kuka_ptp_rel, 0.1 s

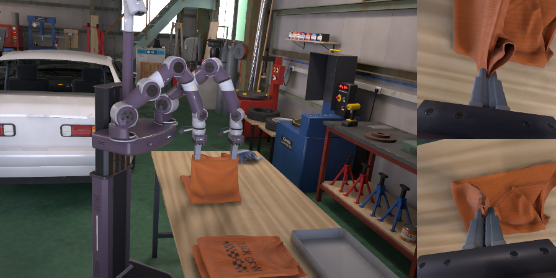R joints -52 44 -7 118 0 25 15, 295 116 1031, 0 0 -100, -61 79 0, 7. L joints 6 46 -9 116 0 27 32, 451 229 1031, 0 0 -100, -61 79 0, 5. Torso joints 842. Base. Camera 1088 -1591 1654, -38 88 -27, 91 41 7

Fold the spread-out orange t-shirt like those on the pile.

R: PTP_REL {A1 0.89, A2 -0.13, A3 0.11, A4 0.15, A5 -0.05, A6 -0.12, A7 -0.85}
R: GRIP(4.0)
L: PTP_REL {A1 -0.72, A2 0.39, A3 -0.08, A4 -0.72, A5 0.04, A6 0.41, A7 0.68}
L: GRIP(3.2)
SET_base({forward -3.7, left 5.4, turn_left 0.00})
